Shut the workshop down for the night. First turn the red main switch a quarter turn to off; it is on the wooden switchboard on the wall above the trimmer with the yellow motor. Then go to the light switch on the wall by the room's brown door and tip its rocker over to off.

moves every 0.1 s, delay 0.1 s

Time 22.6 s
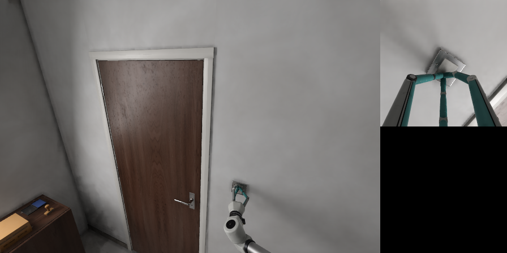C521 R573682457532500595405503532000t500493698i504501699m495502700e592661311

Rt500540478i451472464m550472463
Rt500541477i449471462m551471461
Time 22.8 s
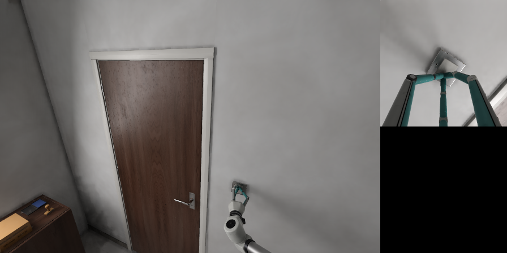C521 R573682457532500595405503532000t500495698i503501698m496501699e592661311

Ri450471463
Rt500495503i502501502m500500501
R500499500t500498503i500500502m501500501
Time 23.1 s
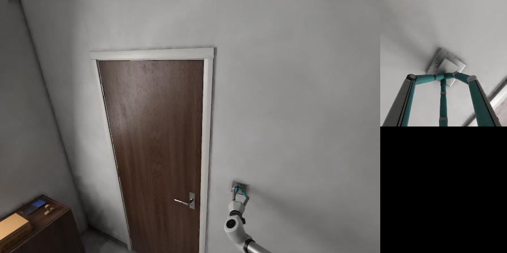C521 R573682457532500595405503532000t500496697i503502698m496501699e592661311

R496499491m502500501
R491500479t500492501i509505501m494505499
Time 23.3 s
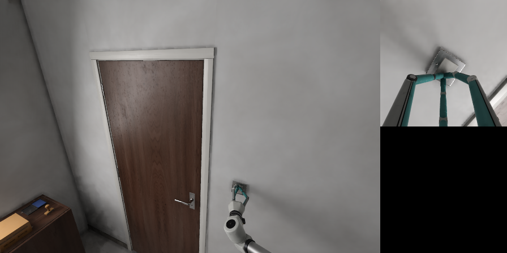C521 R573682457532500595405503532000t500494699i504503699m494503700e592661311

R484499463t500486500i514508500m489507499e518489489
R479496451t500483500i516509500m485509500e520486487
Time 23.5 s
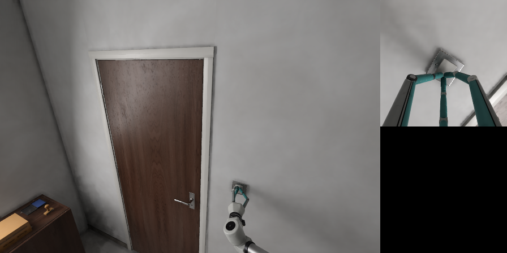C521 R571682450532500595405503532013t500486700i511507700m490506699e595660307

R476497447t500483500i515509500m484509500
R477498448t500484500i514508500m484509500
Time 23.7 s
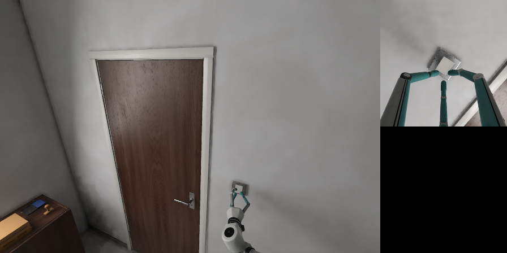C521 R568682444532500595405503532031t500477700i519511700m482511700e597658307

R476499449t500484500i515509500m484509500e514494490
R478498453t500483500i515509500m484509500e512494491
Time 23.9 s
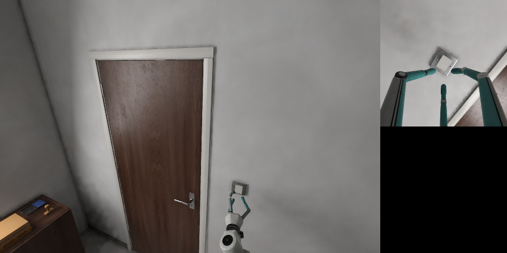C521 R564682436532500595405503532052t500467700i528516700m472516700e600657304

R482498460t500483500i516509500m485509500e507495494
R486499471t500483500i516509500m485509500
